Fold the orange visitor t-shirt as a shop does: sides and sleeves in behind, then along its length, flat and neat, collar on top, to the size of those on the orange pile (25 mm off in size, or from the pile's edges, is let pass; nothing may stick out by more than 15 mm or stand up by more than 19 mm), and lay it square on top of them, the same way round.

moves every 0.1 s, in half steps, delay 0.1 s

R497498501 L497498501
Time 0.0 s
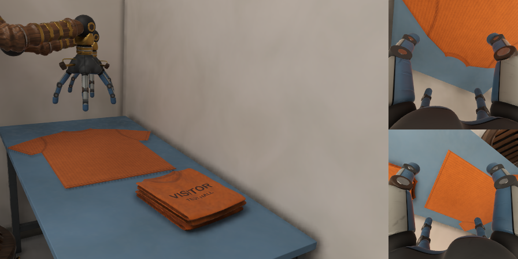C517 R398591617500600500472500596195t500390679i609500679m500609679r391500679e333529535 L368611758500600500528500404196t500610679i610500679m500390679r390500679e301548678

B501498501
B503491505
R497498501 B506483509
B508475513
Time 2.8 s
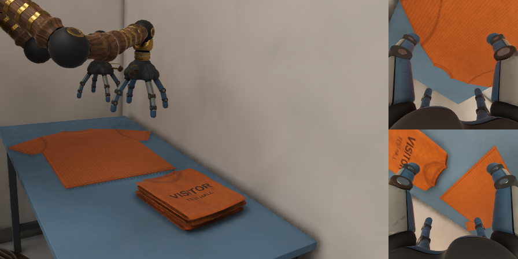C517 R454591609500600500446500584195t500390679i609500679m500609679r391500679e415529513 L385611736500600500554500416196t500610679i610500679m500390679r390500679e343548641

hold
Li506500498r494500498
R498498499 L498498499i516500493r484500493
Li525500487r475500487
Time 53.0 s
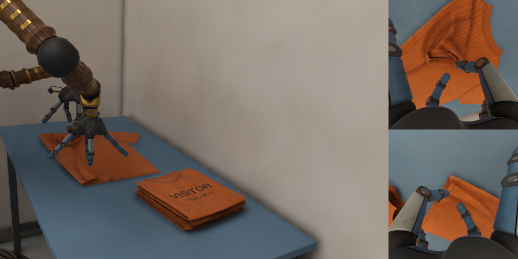C517 R404648603499600497461503592034t500473679i646500658m500527679r355500658e409535510 L354643714498600500431499573030t500524678i646500657m500475679r354500657e268586658

R487508495504478500500 L485506490501522498500
R489506496504480500500 L486506491499520497500
R489504496503484499500 L488504493501516498500
R492502499503490499500 L491502496500508500500
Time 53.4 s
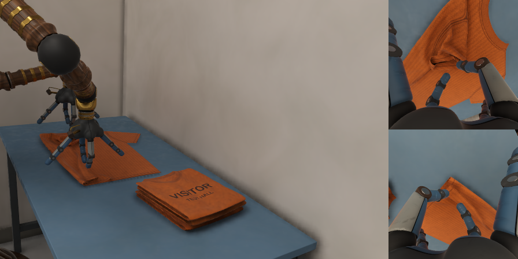C517 R403650602500600499448501585034t500473679i646500658m500527679r355500658e410534509 L352645712500600500443500582030t500524678i646500657m500475679r354500657e266586655

L496500500500502500500
hold
hold
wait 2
R497506501 L498510499t500498500m500501500
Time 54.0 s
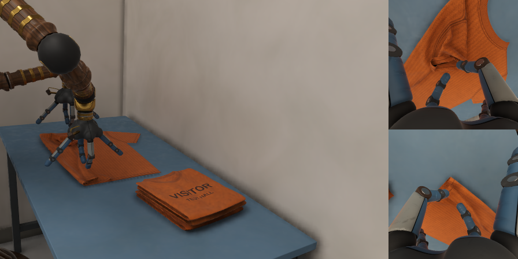C517 R402650602500600500446500584034t500473679i646500658m500527679r355500658e410533509 L351645712500600500445500583030t500524678i646500657m500475679r354500657e265586654

R496516505 L496522499t500494497i497500503m500510495r503500502
R493522506 L496532499t500499500i499500500m500502500r501500500
R493526506 L496536499t500497499i499500501m500506498r501500500
R495528507 L497536497t500488494i497500502m500518490r503500503
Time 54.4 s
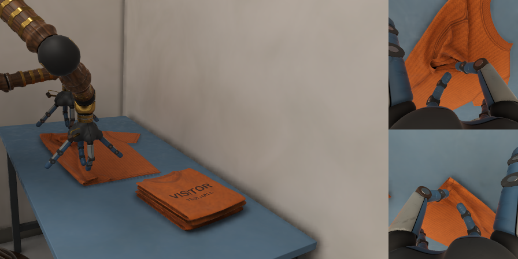C517 R402654603500600500446500584034t500473679i646500658m500527679r355500658e409536511 L351650711499600500444500583022t500521677i644500660m500480677r356500659e265586653

R495528507498502499500 L497538497t500501501i503500497m500498501r498500499
R493528508 L497538497t500495498i501500499m500508496r502500502
R493526508500500500500 L496536499t500506504i506500495m500489506r498500498
R495520507 L496530499t500498499i504500497m500502499r501500501
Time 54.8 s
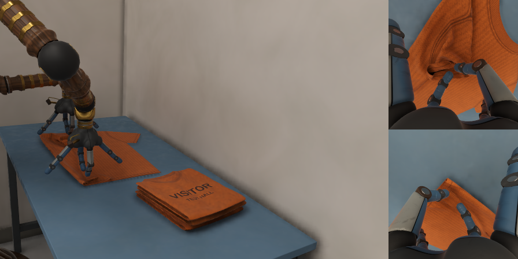C517 R401660604500600499446501584034t500473679i646500658m500527679r355500658e408539514 L351658711499600500444500583011t500517676i641500662m500486674r356500659e265587652

R496516505 L497524497t500505503i505500496m500492505r498500498
R495510502 L496512499501500498500
R498502499
Lr499500499
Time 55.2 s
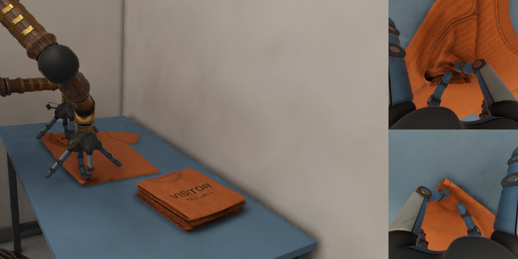C517 R400664605500600500446500584034t500473679i646500658m500527679r355500658e407542516 L351664711500600500444500583019t500520678i645500659m500482678r355500658e264587652

L498500499i502500498
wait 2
R497498501 Li503500497
hold
R497500501
hold
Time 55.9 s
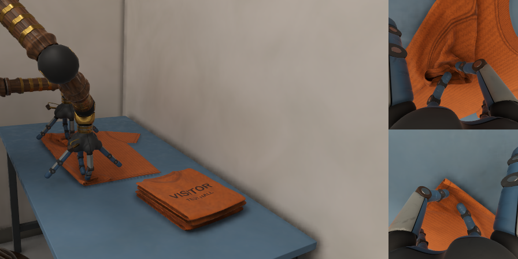C517 R401664605500600500446500584034t500473679i646500658m500527679r355500658e407541516 L351664710500600500444500583022t500521679i644500660m500480679r355500658e264587652

hold
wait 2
R498500499
R498502499 L498502499
R497504501
